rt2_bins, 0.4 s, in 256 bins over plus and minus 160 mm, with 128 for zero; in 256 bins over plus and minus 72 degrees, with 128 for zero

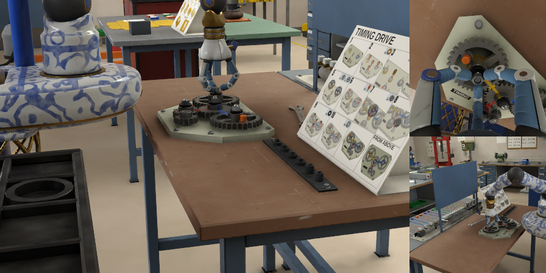R 455 144 64, 0 0 -100, 14 -99 0, 25, tips 0 -20 131, 18 10 132, -17 11 132. Base. Camera 34 -1599 452, 21 94 -28, 97 -22 -3

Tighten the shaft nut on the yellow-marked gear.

0 128 128 129 128 128 213 208 128 127 129 129 128 129 127 128 129 128 128 128
